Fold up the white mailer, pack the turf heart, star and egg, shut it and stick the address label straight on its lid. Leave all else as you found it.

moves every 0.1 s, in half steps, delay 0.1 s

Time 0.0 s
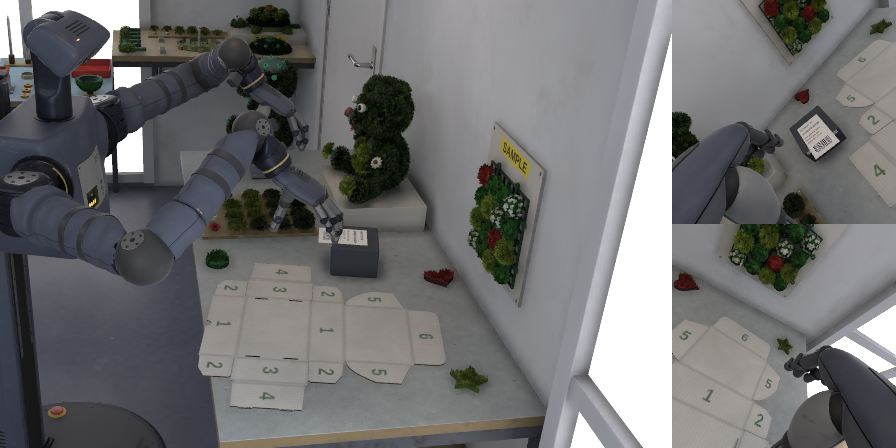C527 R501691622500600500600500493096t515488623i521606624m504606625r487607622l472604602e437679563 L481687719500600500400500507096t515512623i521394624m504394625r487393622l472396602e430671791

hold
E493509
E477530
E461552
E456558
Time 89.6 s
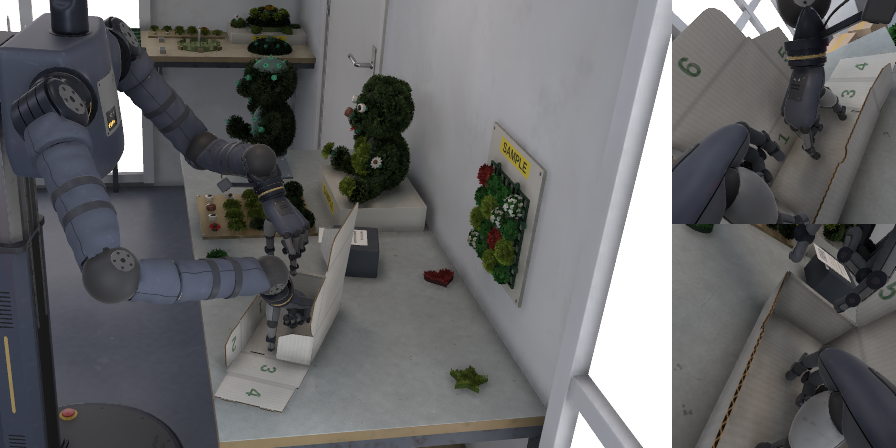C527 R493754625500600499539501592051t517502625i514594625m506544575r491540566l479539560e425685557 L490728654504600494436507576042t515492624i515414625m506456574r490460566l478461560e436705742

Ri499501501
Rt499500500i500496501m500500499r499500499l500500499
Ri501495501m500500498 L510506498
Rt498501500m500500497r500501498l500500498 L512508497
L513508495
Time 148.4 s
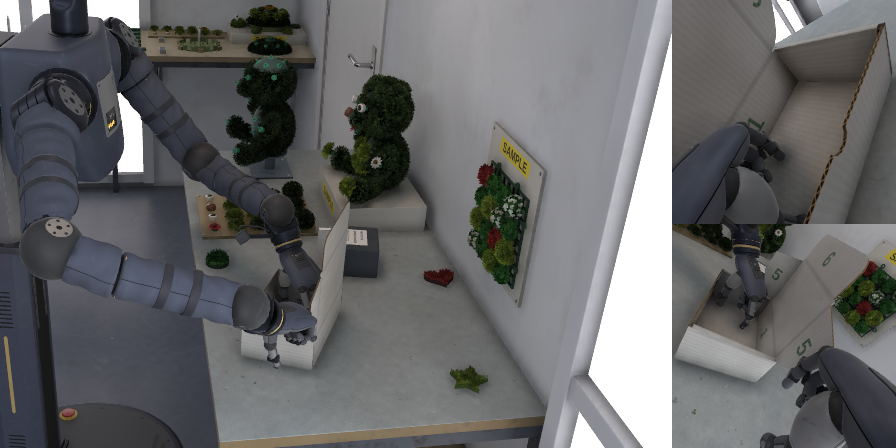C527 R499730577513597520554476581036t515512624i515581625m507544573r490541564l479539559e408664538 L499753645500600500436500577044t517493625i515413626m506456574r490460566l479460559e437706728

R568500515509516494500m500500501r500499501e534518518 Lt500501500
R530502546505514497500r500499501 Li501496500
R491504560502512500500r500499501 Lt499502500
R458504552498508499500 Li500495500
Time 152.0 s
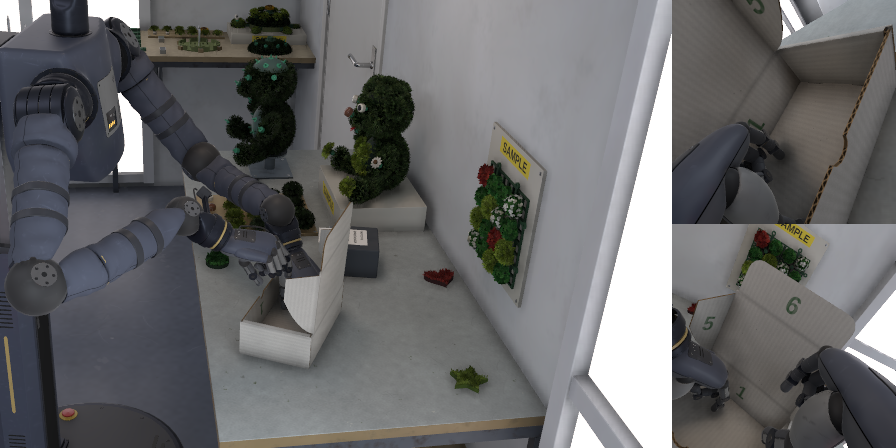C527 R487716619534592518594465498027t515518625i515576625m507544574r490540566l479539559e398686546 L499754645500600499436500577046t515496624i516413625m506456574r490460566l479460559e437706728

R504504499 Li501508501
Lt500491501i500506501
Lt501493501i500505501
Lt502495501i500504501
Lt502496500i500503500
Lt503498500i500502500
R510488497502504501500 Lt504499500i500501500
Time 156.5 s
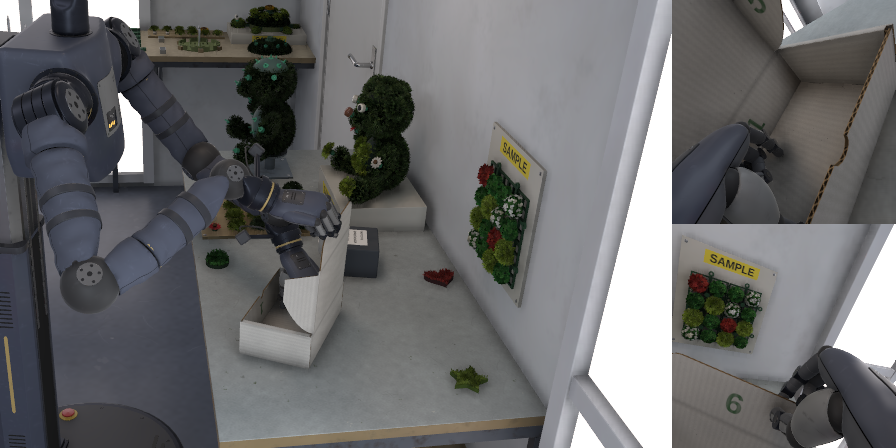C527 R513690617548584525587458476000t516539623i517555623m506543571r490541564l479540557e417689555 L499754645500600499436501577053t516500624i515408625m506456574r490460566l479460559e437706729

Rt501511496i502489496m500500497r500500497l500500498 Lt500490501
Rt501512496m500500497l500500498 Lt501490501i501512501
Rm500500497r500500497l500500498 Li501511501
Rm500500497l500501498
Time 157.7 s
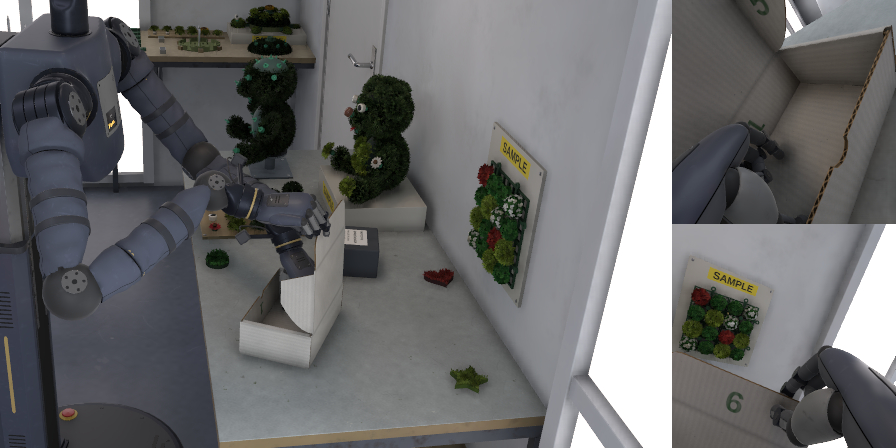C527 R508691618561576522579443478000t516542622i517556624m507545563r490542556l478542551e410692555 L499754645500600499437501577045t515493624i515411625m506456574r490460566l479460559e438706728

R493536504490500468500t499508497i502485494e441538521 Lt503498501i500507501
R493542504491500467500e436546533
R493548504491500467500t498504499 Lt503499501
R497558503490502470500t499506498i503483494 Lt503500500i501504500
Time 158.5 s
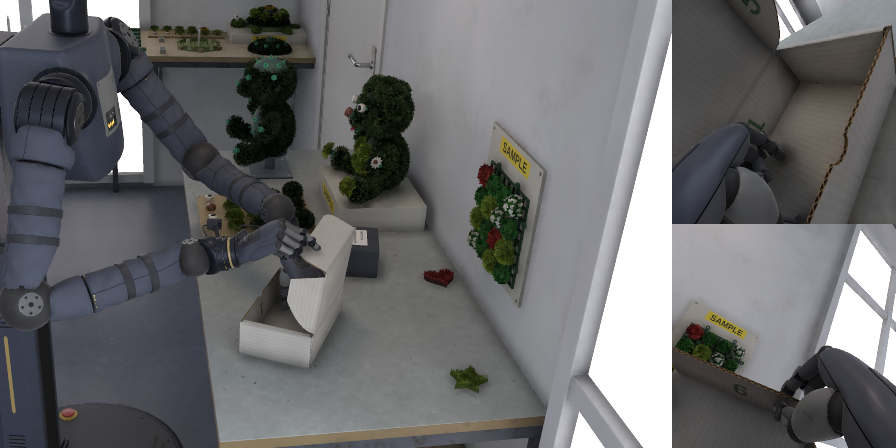C527 R505703619591539512540409488000t517546621i516559626m507545563r490543556l478542551e384711572 L499753645500600499437501577042t516492624i515414626m506456574r490460566l479460559e438706728

R510544499495498489500t501504498i502488496e507502502 Li500499500
R508534500t501504498i501492497e504500499 Lt502505500i500497500
R506534498t501502499i501498499 Li500496500
R506534498t501501500i500500499 Lt502506501i500495500
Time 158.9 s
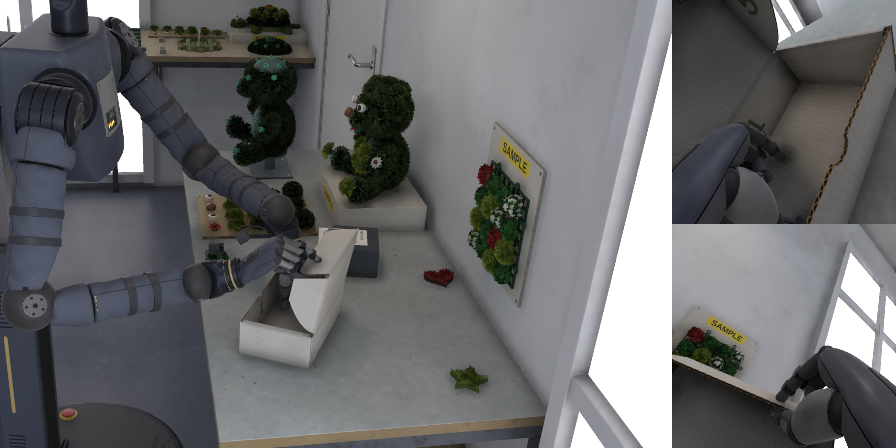C527 R505709619594531512532406491000t515542622i516561626m507545563r490543556l478542551e385712573 L499753645501600499437501577043t516493624i515414626m506456574r490460566l479460559e437706729

R510532497501500504500t501499500i500499500
R512528497i500496499 Lt502507500i500494499
R512528497t500498500i500496499 Lt501508500i500493500
R510522497502500506500t500493500i500498498m500499502r500499501l500499501 Lt501509499i500492499
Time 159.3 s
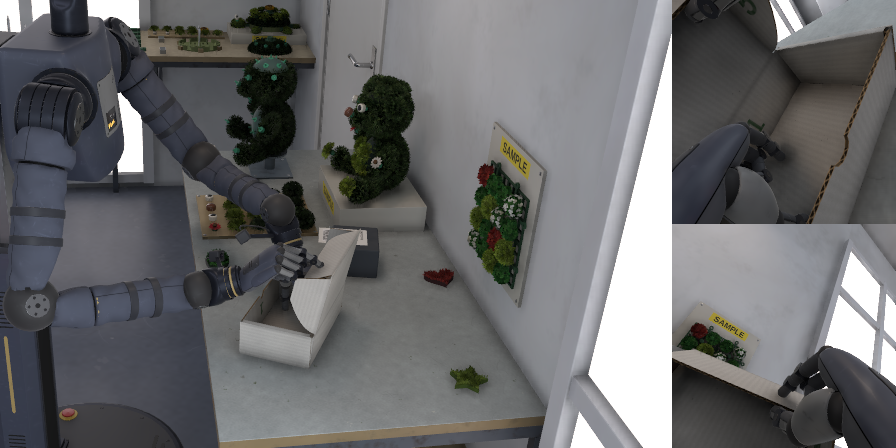C527 R506713619594531512532406491001t516541623i515569627m507545563r490543556l478542551e386712573 L499753645500600500437500577042t516492625i515414625m506456574r490460566l479460559e438706728

R500500500503500512500t499488501i500498498m500499506r500499502l500499502 Lt501510499i500491499
R490476503505500517500i500497498r500498506l501498507 Lt501511499i500491499
R485464504507500519500t499490501i500500498m500500506r500500505l500499505 Lt501510499
R485458506507500519500t500491501i500503499m500500502r500499503l500499502 Lt501510499
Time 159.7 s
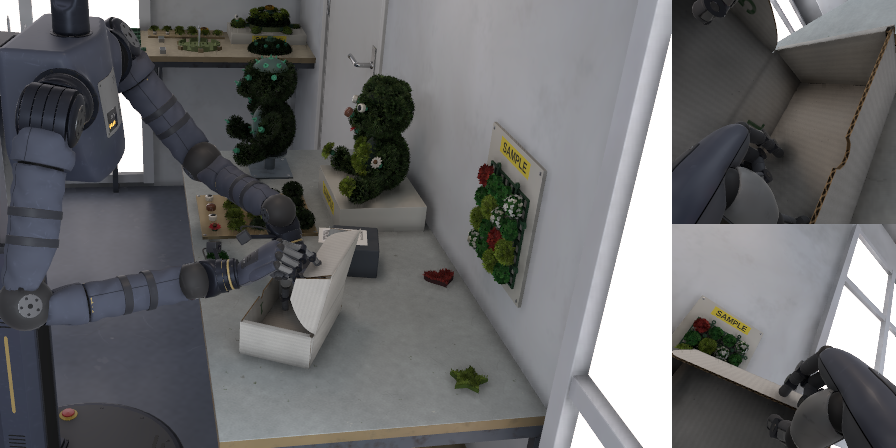C527 R504711619591539512540409489011t515530623i515569625m507543568r490541560l479540555e382713575 L500754645500600500436500577048t516495624i515407625m506456574r490460566l479460559e438706728

R495456503505500517500i500504500m500500502r500500502l500500502
R506456500505500517500t500494501i500506501m500500502r500500502 Li500499500
R510458499505500517500t500496500i500503501m500500503r500500502 Li500500501
R502462501505500517500m500500504r500500502l501500502 Li500501501
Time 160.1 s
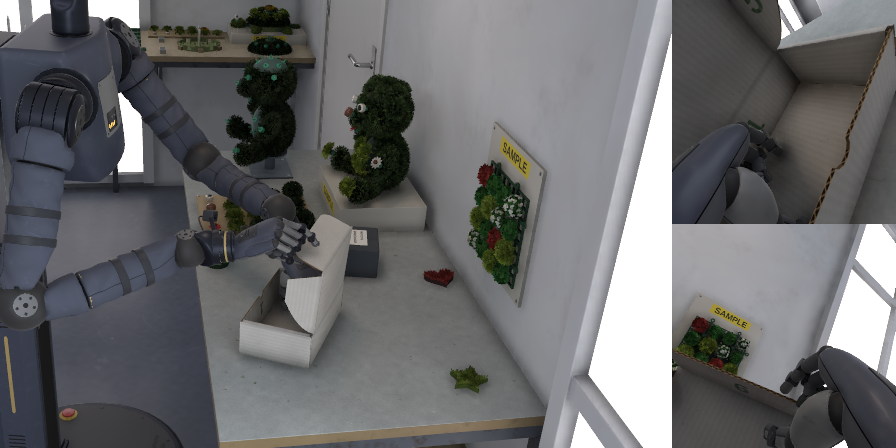C527 R502701620585550514552416485022t515521625i515574625m507543571r490541563l478539558e382712573 L500754645500600500437500577049t516495624i515406625m506456574r490460566l479460559e438706728

R485464506505500517500
R473468501503498518500t500498500i500501500r500500502 Li500501500
R471476483502496522500r500499501 Lt501505500i500503500
R476482463499496529500t500497500i500503500r500499501 Lt501503500
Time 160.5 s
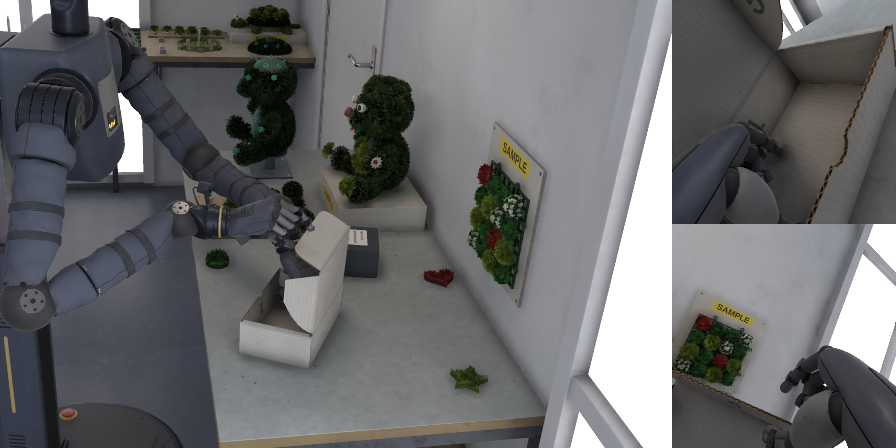C527 R497693620578561516563424484025t515519624i515575625m507543575r490541565l479539560e388705563 L499754645500600499437501577055t516501624i515405625m506456574r490460566l479460559e437706728

R483490449496494532500i500502500 Lt501501500i500505500
R487494443496492534500t500497500i500503500e509382409 Lt501499500
R487498443496492534500e504368418 Lt501497501i500506501
R488498445496494532500t500497500i500503500e499360432 Lt501496501i501507501
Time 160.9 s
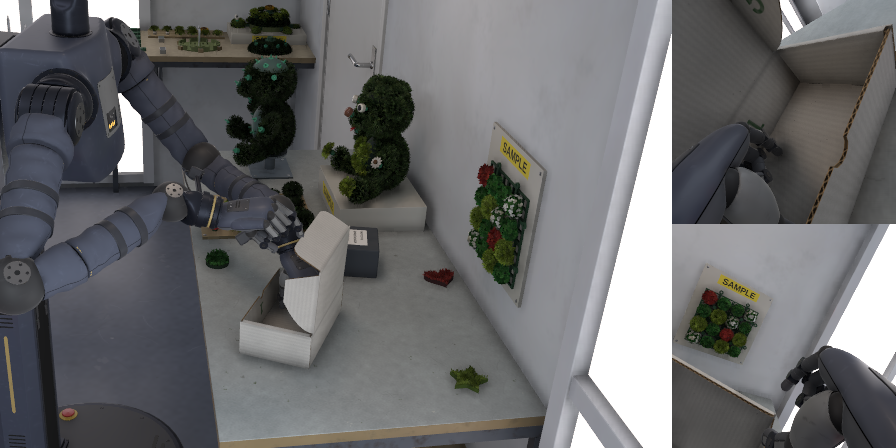C527 R492691608560578518580441489029t515516624i515578625m507543575r490540566l479539560e390685545 L499754645500600499437501577057t516502624i514405624m506456574r490460566l479460559e437706728

R490498447495494530500 Lt501495501
R493498456496496526500 Lt501494501i501508501
R498498478498498515500 Lt501493501i501509501
Lt501492501i501510501
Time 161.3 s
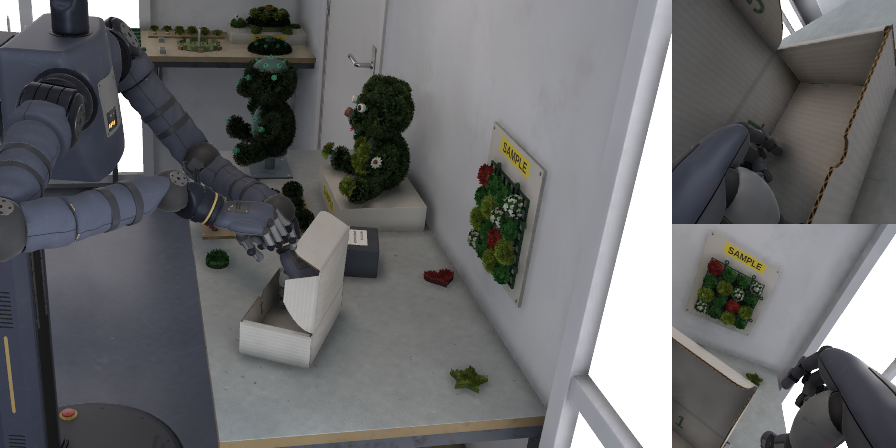C527 R488690598543589517590457494033t515514624i515580625m507543575r490540566l479539560e390654533 L500754645500600499436501577056t516502624i515406625m506456574r490460566l479460559e437706728

R506504498501500502500 Lt500491501
Lt500490501i501511502
Lt500489501i501512502
R504502501 Lt500488501i501513502
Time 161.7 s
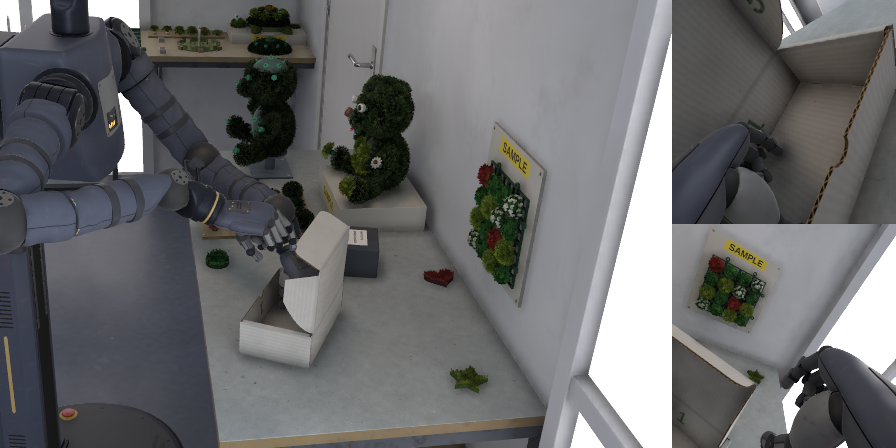C527 R488690598542589518591458494033t515514624i515580625m507543575r490540566l479539560e390651532 L499754645500600499436501577056t516502624i515406625m506456574r490460566l479460559e437706728

Rt500499500i500501500 Lt500487501i501514501
R502512491497498505500t500498500i500502500e505456495 L496512509
R497526480494494510500i500501500e513400495 L494486510t499486501i501515501e495504505
R490536470491492515500t500496500i500503500e517378502 L493448506i501513500e507492513
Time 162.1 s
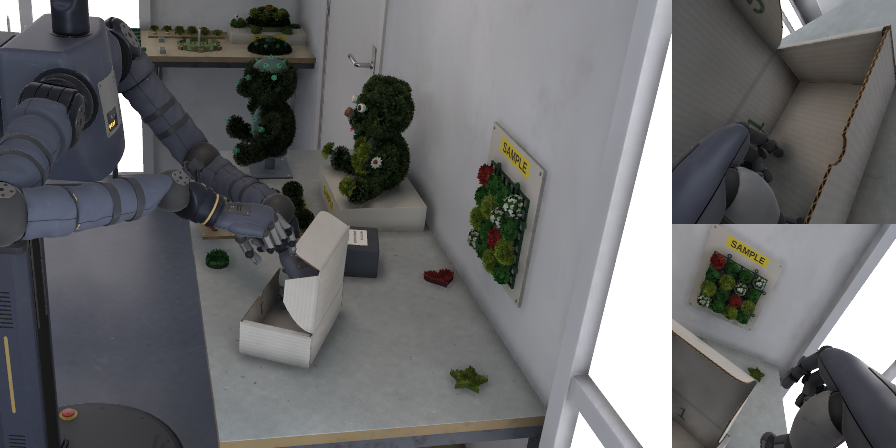C527 R488692596540590517592460496034t515513624i515581625m507543575r490540566l479539560e391648532 L499753646500600500436500577044t516493625i515412626m506456574r490460566l479460559e437706729

R480544464488490518500t501498500i500501500 L492412500t499503500i500501500
R479538460488490516500t501496500i500504500 L473406507t499508500i499492500
R483534465491492515500 L452418513500502500500t499502499i499496499
R490522478494496510500t500498500 L437434529502500500500t500500499i500498499
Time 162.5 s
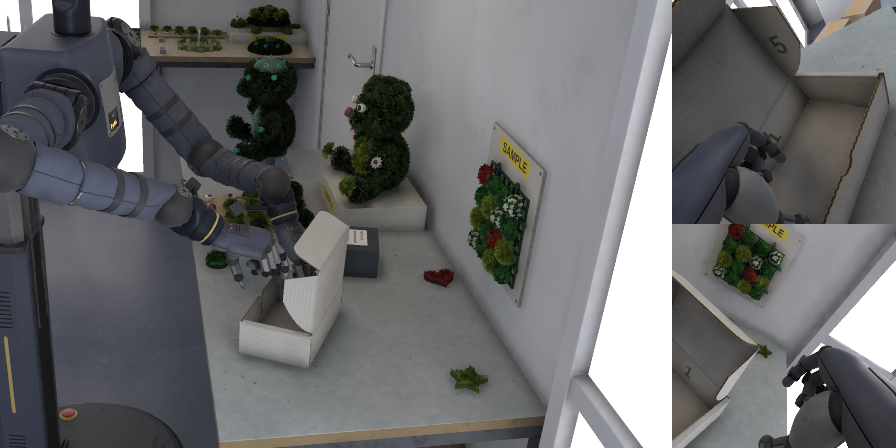C527 R484701588528595512596472505039t515509624i515584625m507543575r490540566l479539560e394626533 L494736647500600500436499577043t515494625i515415626m506456574r490460566l479460559e439704732

L432450549502498500500t500501500i500497500
L449464573502494499500t500502500i500497500
L475474593502492499500t500501500i500499500
L494480603502490499500t500501500i500499500
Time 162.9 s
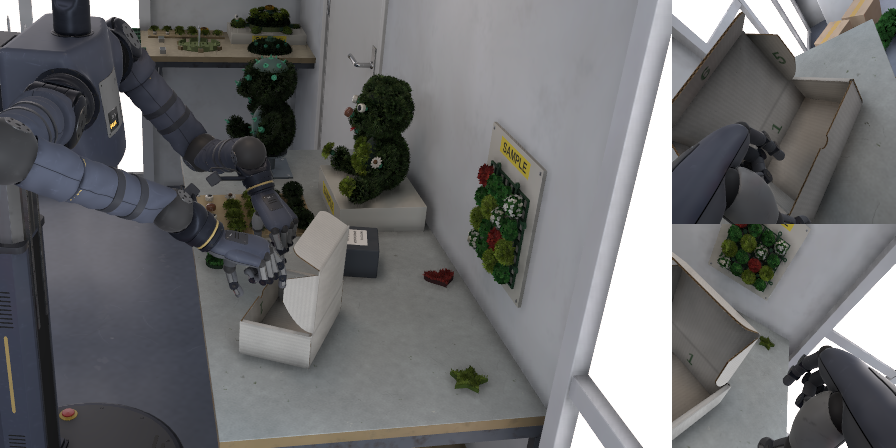C527 R483703587525596510596474507041t515508624i515586625m507543575r490540566l479539560e394623534 L483726660501600501434500575045t515494625i515412626m506456574r490460566l479460559e435706743

L500482605502490499500t500502500i500498500
L502482605504490499500t500503500i500497500
L502482605504490499500
L502482603504490499500t500503500i500497500
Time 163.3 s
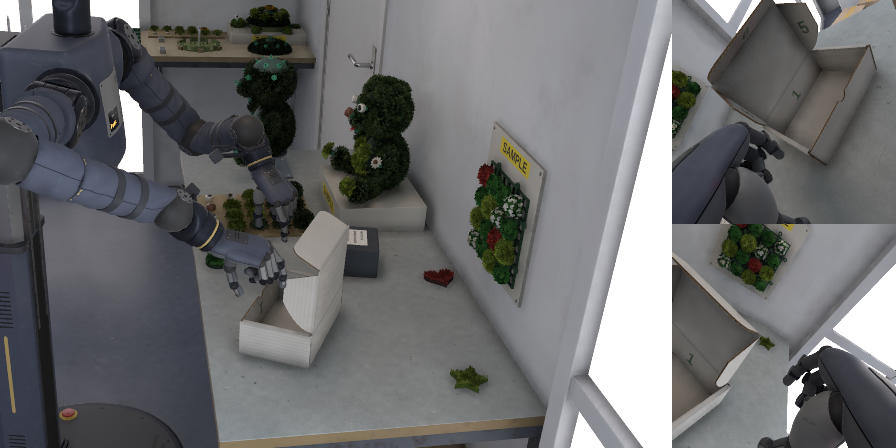C527 R483703587525596510596475507041t515508624i515586625m507543575r490540566l479539560e394623534 L482721683502600503428499570048t515496624i515410625m506456574r490460566l479460559e428703761

L502482603504490499500
L504484602504490499500t500503500i500497500
L504484602503488497500
L502482605501488498500t500503500i500498500
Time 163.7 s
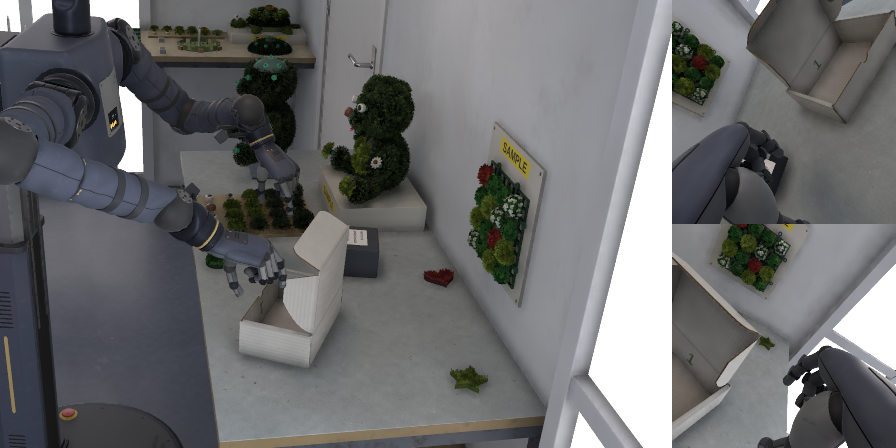C527 R483703587525596510596474507041t515508624i515586625m507543575r490540566l479539560e394623534 L483717706503600506423499564052t515499625i515407626m506456574r490460566l479460559e420696778

L502482603502490499500i500498500
L502482603504490499500t500503500i500497500
L502482603503490497500
L503484590503490497500t500502500
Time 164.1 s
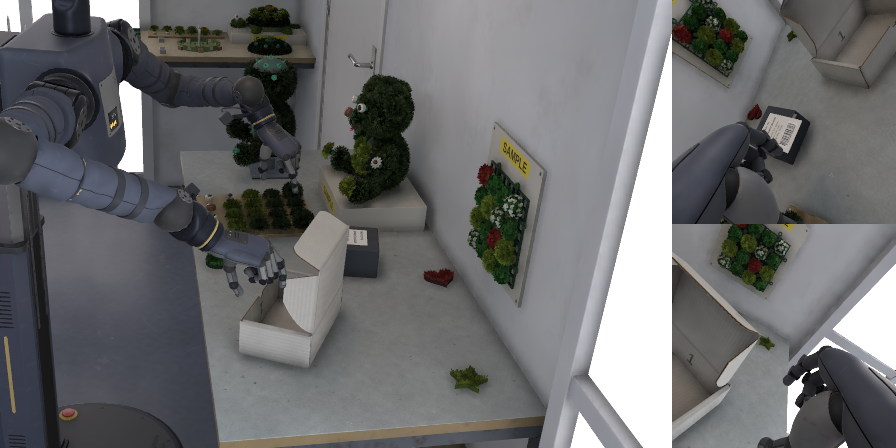C527 R483703587525596510596474507041t515508624i515586625m507543575r490540566l479539560e394623534 L483713729504600508418499557057t515502624i515404625m506456574r490460566l479460559e409685793

L503488574502492499500
L501492545
L500498516
hold
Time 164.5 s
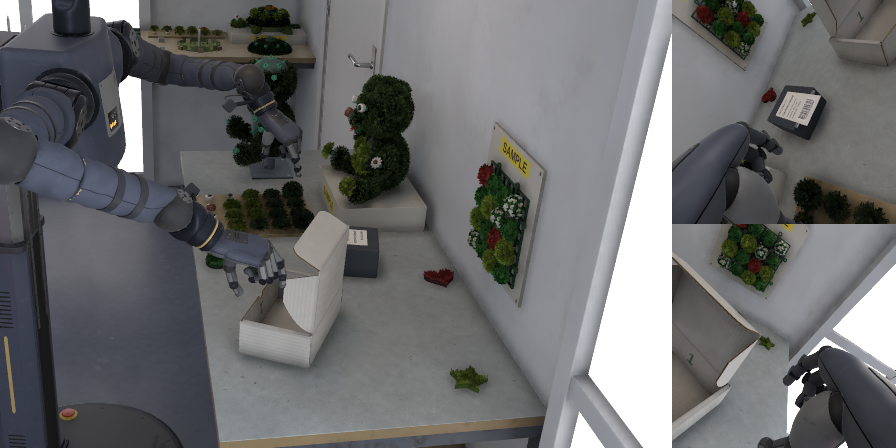C527 R483703587525596510596474507041t515508624i515586625m507543575r490540566l479539560e394623534 L484711742505600509416499554059t515504624i515403625m506456574r490460566l479460559e400673802

hold
hold
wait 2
R498500501 L496498501
R496500501 L493496504
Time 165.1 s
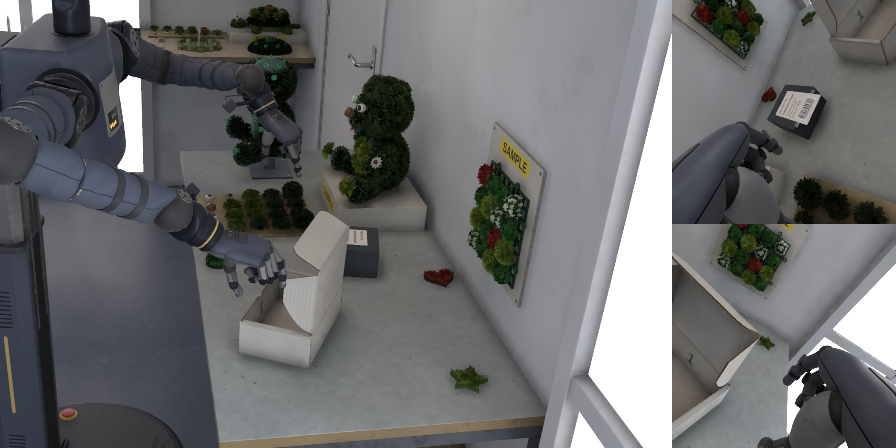C527 R483703587525596510596474507041t515508624i515586625m507543575r490540566l479539560e394623534 L484711742505599509416499554059t515504624i515403625m506456574r490460566l479460559e400673802

R496498501
hold
hold
hold
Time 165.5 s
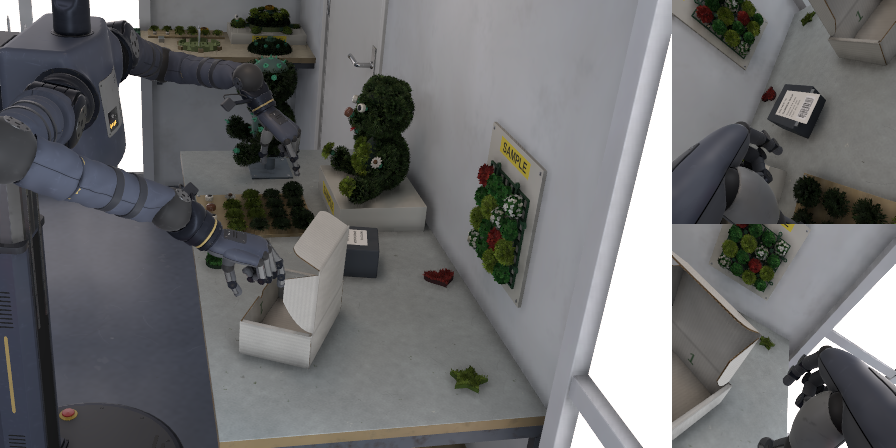C527 R482703587525596510596474507041t515508624i515586625m507543575r490540566l479539560e394623534 L483710743505599509416499554059t515504624i515403625m506456574r490460566l479460559e399671802

B501500498
B503500489
B508500475
R499502498 L501500498 B512500459
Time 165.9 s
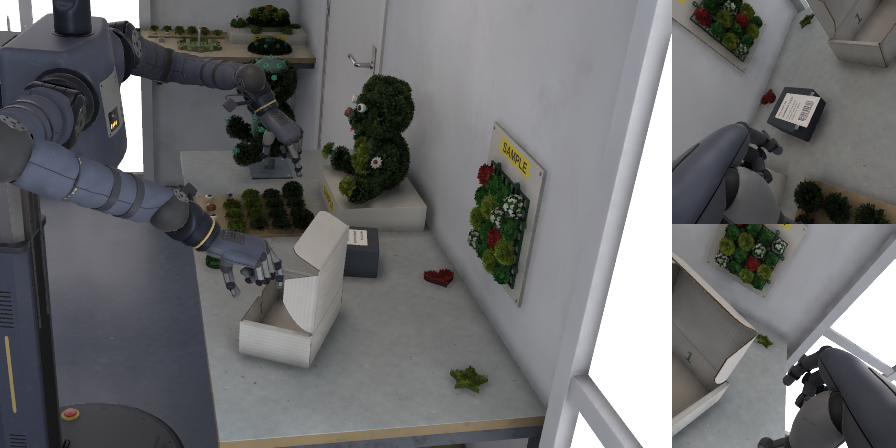C527 R481703584525596509597474504041t515508624i515586625m507543575r490540566l479539560e393623533 L485710740505599509417499556059t515504624i515403626m506456574r490460566l479460559e402671802

B516499448
B518499439
L501500497 B520499436
R497500499 L499500498 B520499436
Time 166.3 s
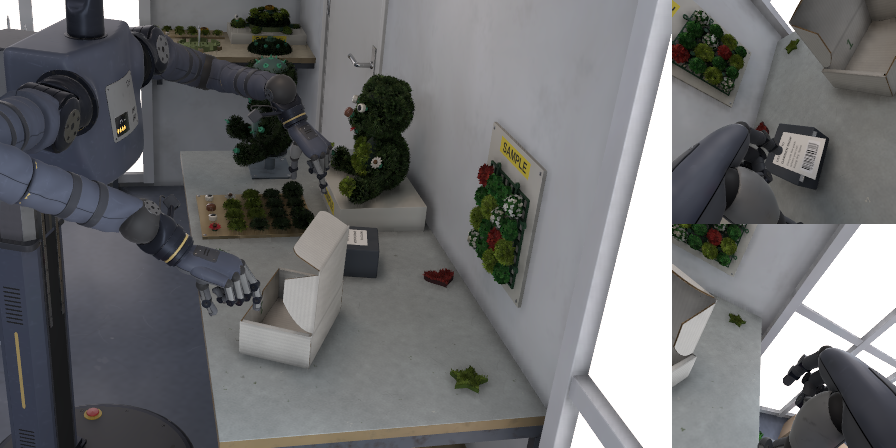C527 R472703565526596505596475488041t515508624i515586625m507543575r490540566l479539560e377623531 L503711718506599508428499569059t515504624i515403626m506456574r490460566l479460559e429672795

B518499438
B516499445
B513499455
B509500469
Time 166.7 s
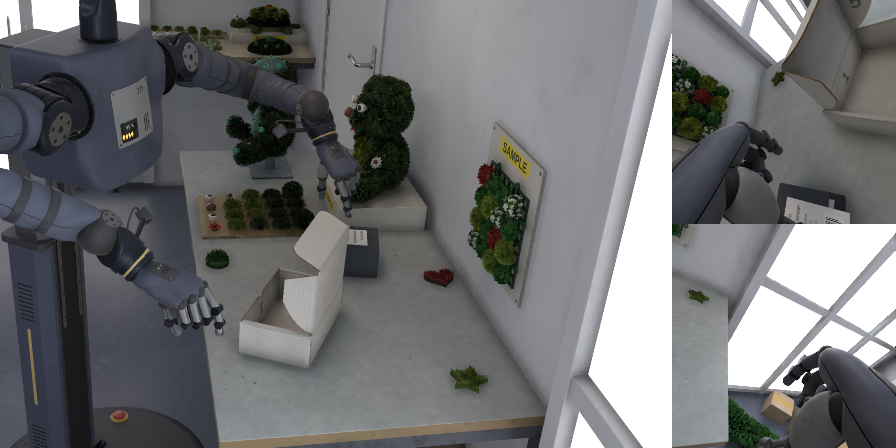C527 R459703548527596500592475470041t515508624i515586625m507543575r490540566l479539560e359623531 L518711692507599507442499581059t515504624i515403626m506456574r490460566l479460559e459672780

R501498502 B504500485
R501498504 L498500507
hold
R500498503
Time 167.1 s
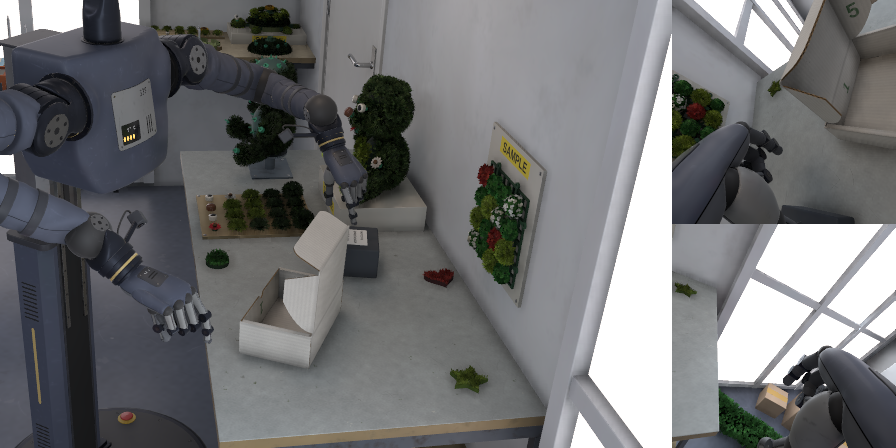C527 R456703545527596499591475467041t515508624i515586625m507543575r490540566l479539560e354623532 L520711687508599506445499583059t515503624i515403626m506456574r490460566l479460559e468672775

hold
hold
hold
hold
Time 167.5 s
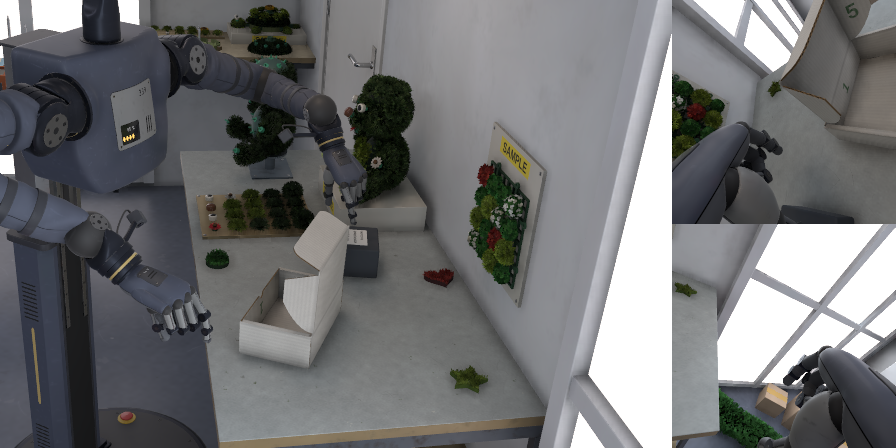C527 R456703545527596499591475467041t515508624i515586625m507543575r490540566l479539560e354623532 L520711687508599506445499583059t515503624i515403626m506456574r490460566l479460559e468671775

L524510504500504497500
L552520507502510496500
L577528510502514493500
L591534512504516492500
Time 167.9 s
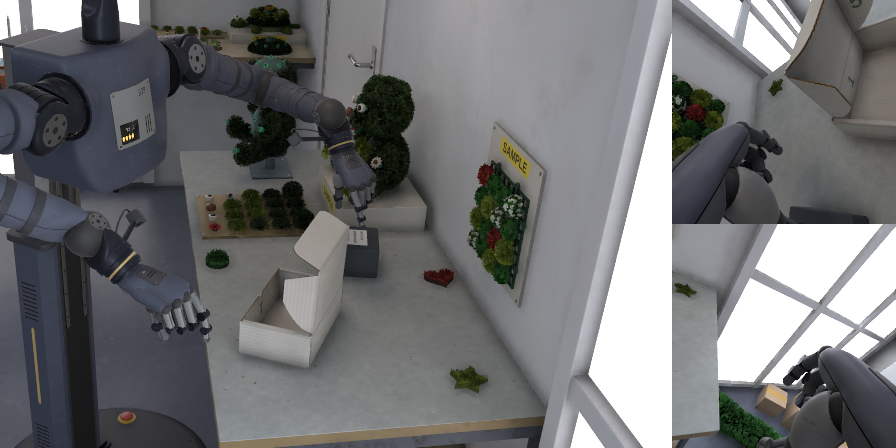C527 R456703545527596499591474467041t515508624i515586625m507543575r490540566l479539560e354623532 L527713688510599507449499586059t515504624i515403626m506456574r490460566l479460559e469673774

L597536512504516489500
L595536514504516489500
L590538513503516490500
L587542513504514492500t500499500i500501500
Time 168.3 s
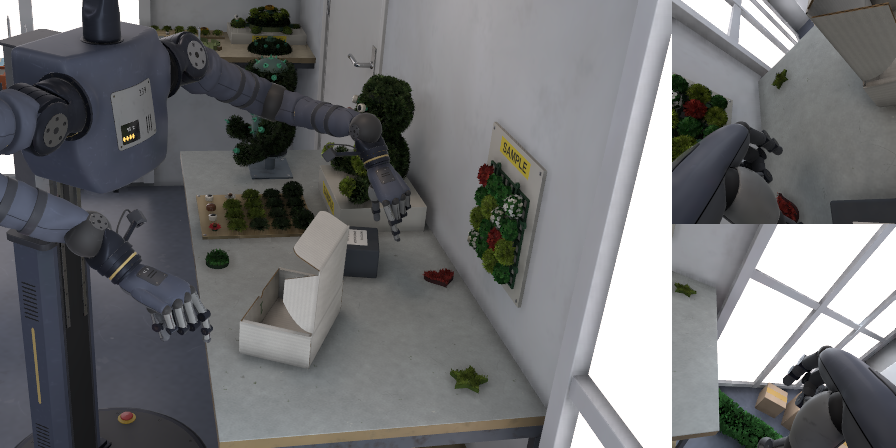C527 R456703545527596499591474467041t515508624i515586625m507543575r490540566l479539560e354623532 L549722691518598508460500592059t515504624i515403626m506456574r490460566l479460559e475679766

L578546512502508493500i501500500
L570550511501506494500i500499500
L563554511i500499500
L556554512t500501500
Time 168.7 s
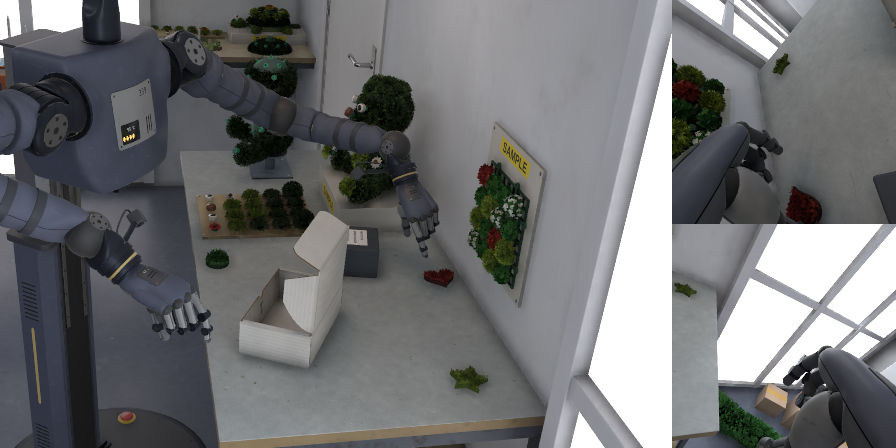C527 R456703545527596499591474467041t515508624i515586625m507543575r490540566l479539560e354623532 L566732693522597508466500594058t515502624i515403625m506456574r490460566l479460559e481684755

L550550511
L540542509
L524524504
hold
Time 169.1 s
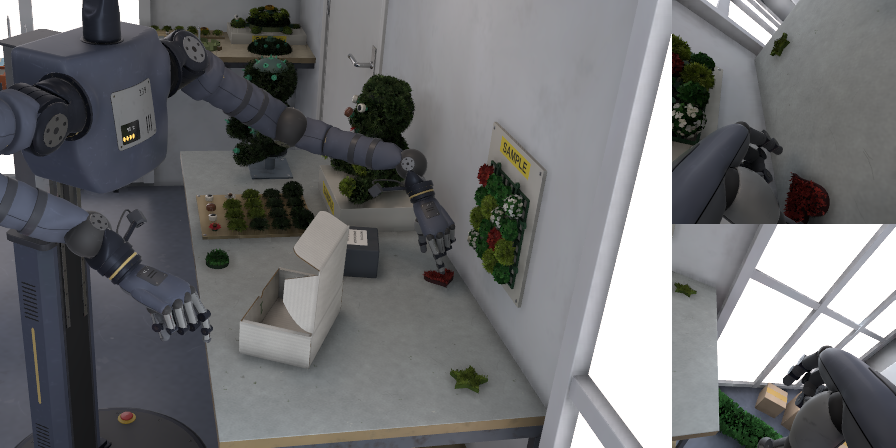C527 R456703545527596499591475467041t515508624i515586625m507543575r490540566l479539560e354623532 L576742695522597508466500594059t515504624i515403626m506456574r490460566l479460559e486686744

hold
hold
hold
hold
Lm500500501
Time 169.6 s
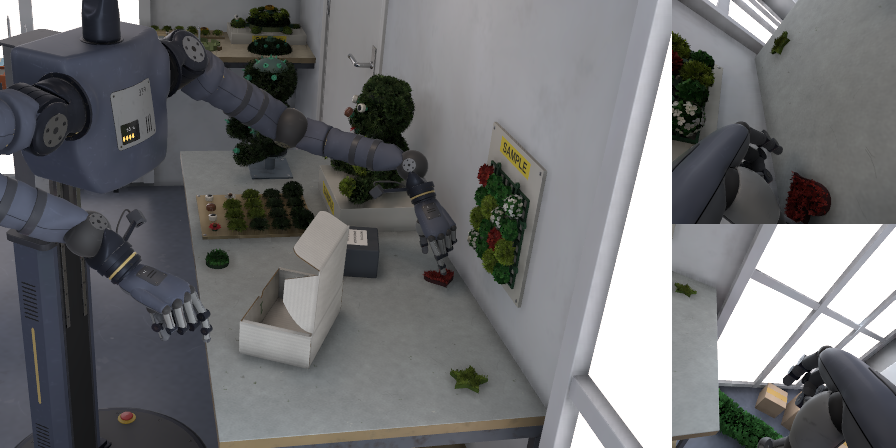C527 R456703545527596499591474467041t515508624i515586625m507543575r490540566l479539560e354623532 L576742695523597508466500594059t515504624i515403626m506456574r490460566l479460559e487686743

Lt500502500i502497500m499499510
L498500501t500505500i505495500m498487534
Lt500507499i506496500m499457547
Lt500506499i506495499m501443539
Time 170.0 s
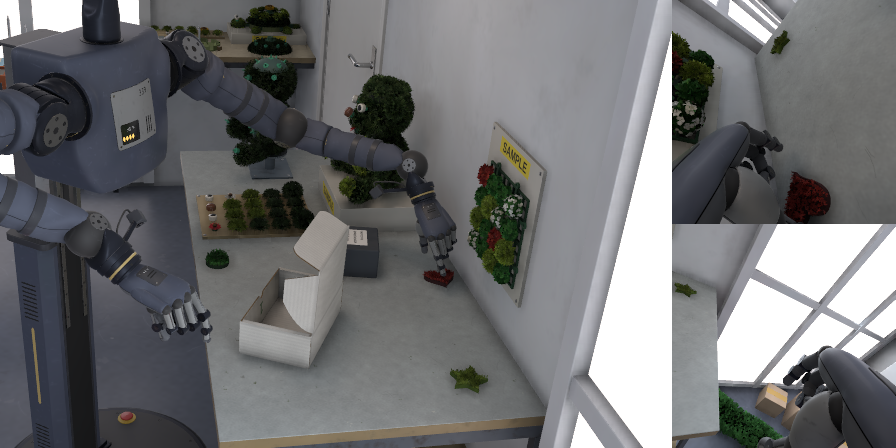C527 R456703545527596499591474467041t515508624i515586625m507543575r490540566l479539560e354623532 L576743695523597508466500594067t515507624i518399625m505452598r490460566l479460559e487686743

Lt500504499i504496499m502450517
Lm501479502
Lm500491499
hold
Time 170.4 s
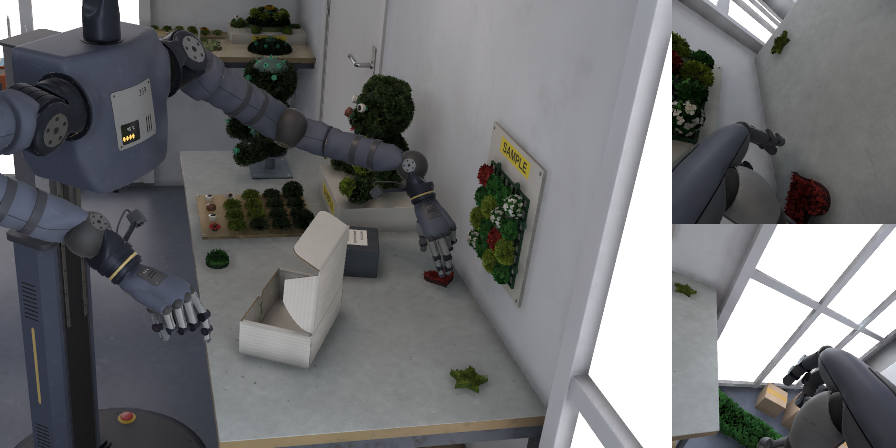C527 R456703545527596499591474467041t515508624i515586625m507543575r490540566l479539560e354623532 L576743695523597508466500594096t515512623i523394624m506398626r490460566l479460559e487686743

L507508502t500496501i500505501m500504500
L521522507m500504500
L526532507t500492501i500506501m500511500
L522536505t500493501i500505500m500504500
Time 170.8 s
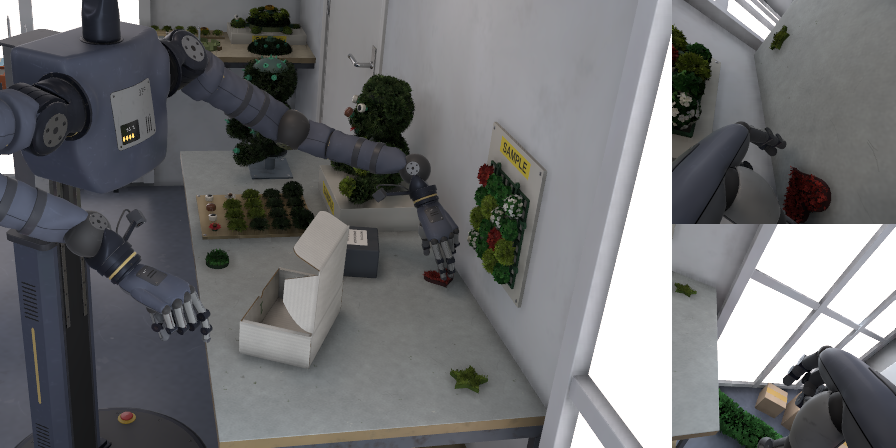C527 R456703545527596499591474467041t515508624i515586625m507543575r490540566l479539560e354623532 L579746696523597508466500594094t515508624i523399625m506400626r490460566l479460559e488686740

L514536504t500494500i500505500m500504500
L504532502t500496500i501504500m500502500
L500524500t500498500i501500500
Lt500492501i500503501m500505500r500500499l500500499
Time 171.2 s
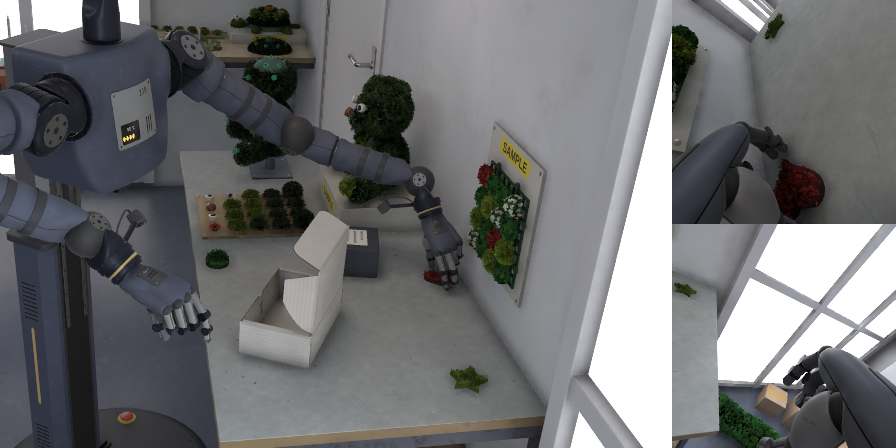C527 R456703545527596499591474467041t515508624i515586625m507543575r490540566l479539560e354623532 L581753697523597508466500594081t515501624i524405626m506405626r490460566l479460559e491687733

Lt500497500i500501500m500501500r499500500l500501500
Lt500492500i500504500m500503499r500500499l500500499
Lt500489500i500507500m500505499r500500497l501500497
Lt501484500i500510501m500508500
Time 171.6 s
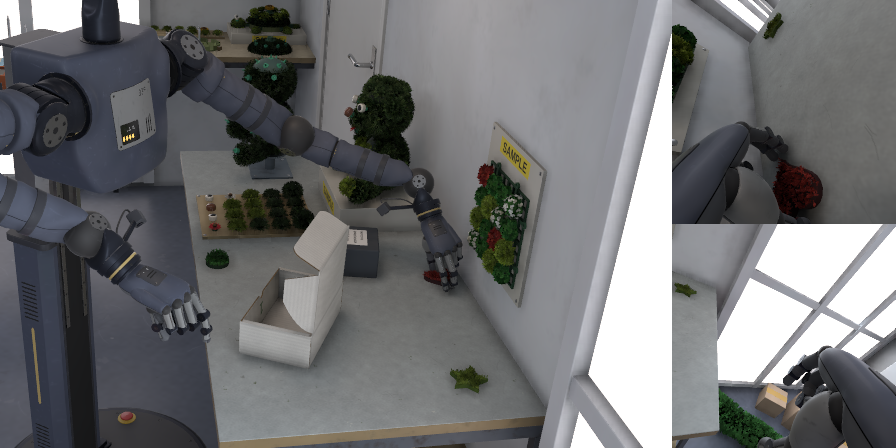C527 R456703545527596499591474467041t515508624i515586625m507543575r490540566l479539560e354623532 L581754697523597507466501594072t515494625i524406626m506409625r490460565l478461559e491687732

Lt501485499i499512500m500509500r500500497
Lt501487498i500513499m500509499r500500497l501499498
Lt500489498i500513499m500510499l501499498
Lt500488498i500512499m500510499r500500497l500500498
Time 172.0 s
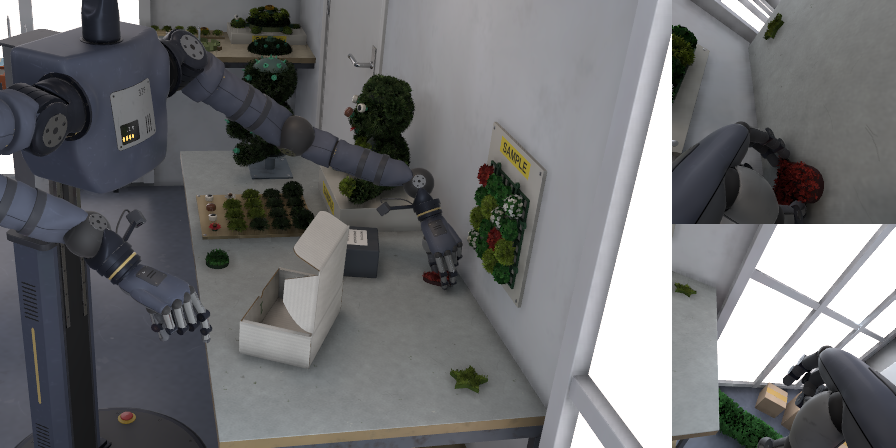C527 R456703545527596499591474467041t515508624i515586625m507543575r490540566l479539560e354623532 L581754697523597507466501594049t516480624i523415625m506418625r490460561l479460555e491687732

L500504503t500487497i499512499m500510499r500499497l500500498
Lt501486497i499512499m501509499l500500498
Lr500499498l500499498
hold
Lt501485497r499499499l500499499
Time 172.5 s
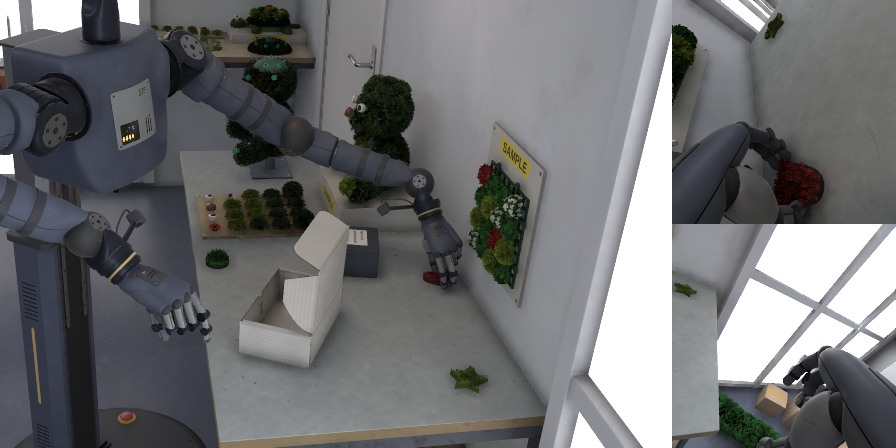C527 R456703545527596499591474467041t515508624i515586625m507543575r490540566l479539560e354623532 L582754697523597507466501594046t516480624i524418625m505421625r490459557l479459552e491687732

L498490504
L498466504
L489442499t501486497r500499499
L471432495
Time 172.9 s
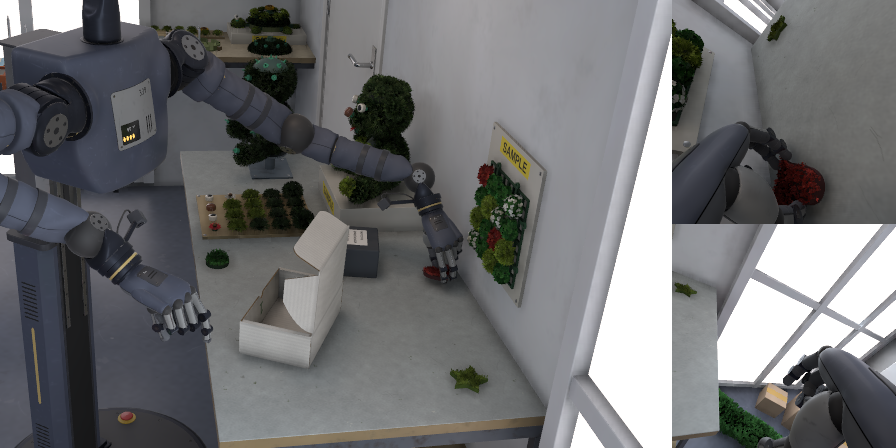C527 R456703545527596499591475467041t515508624i515586625m507543575r490540566l479539560e354623532 L581749697523597508466500594045t516480624i525419625m506421625r490458557l478459551e490687735

L455434492
L446436490
L439440487
L432444485500498500500
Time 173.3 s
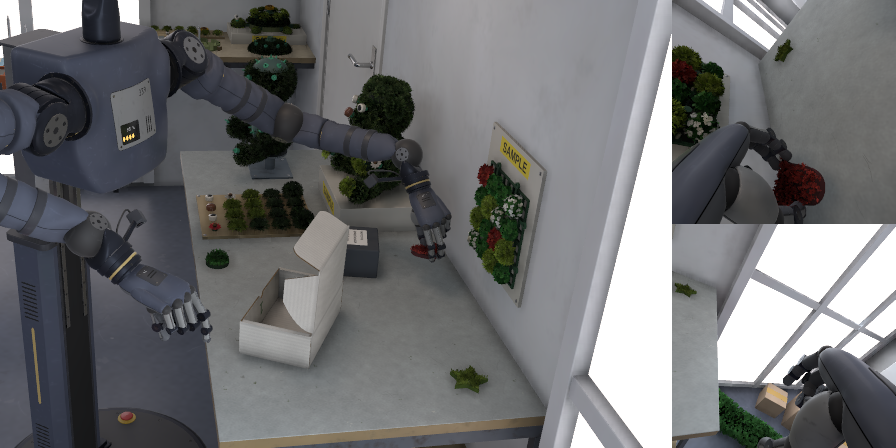C527 R456703545527596499591474467041t515508624i515586625m507543575r490540566l479539560e354623532 L571734695523597508466500594045t516481624i525419625m506421625r490458556l478459551e485685748

L424454484500494500500
L415466483497492500500
L407480480497492500500
L401492479499490498500
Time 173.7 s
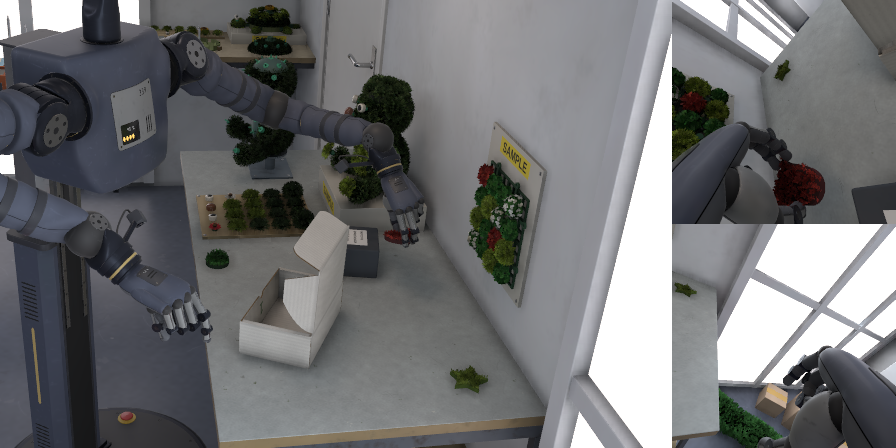C527 R456703545527596499591475467041t515508624i515586625m507543575r490540566l479539560e354623532 L553725692524597509462501592045t516481624i525419625m506422625r490458556l478459551e477682761

L400500477498486497500
L400502477496486498500
L399502479497486500500
L399504479499486498500
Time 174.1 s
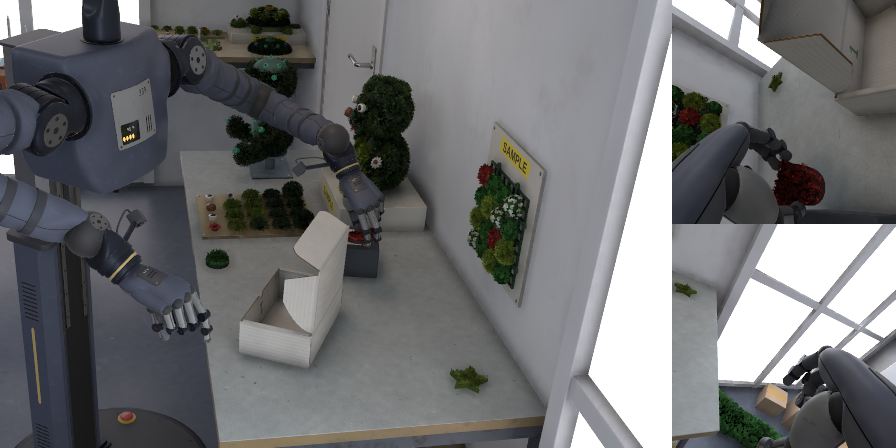C527 R456703545527596499591475467041t515508624i515586625m507543575r490540566l479539560e354623532 L531725687525596509453503588045t516481624i525419625m506422625r490458556l478459551e467680770

L400504477499486498500
L400504475499488498500
L404504466499488498500
L410504454499486498500
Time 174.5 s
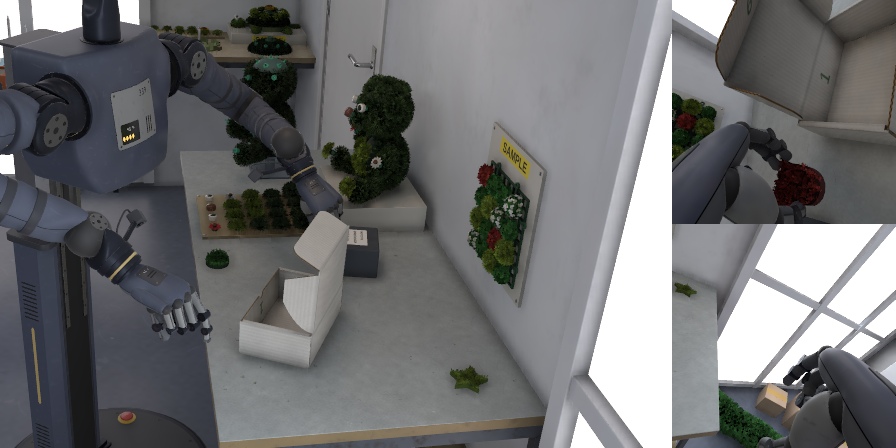C527 R456703545527596499591475467041t515508624i515586625m507543575r490540566l479539560e354623532 L509726682526596511444505583045t516481624i525419625m506422625r490458556l478459551e458685772

L421504440500488500500
L434506427501490502500
L447506414501492502500t502486498i497509500m501508498r500499499
L461504406501494504500
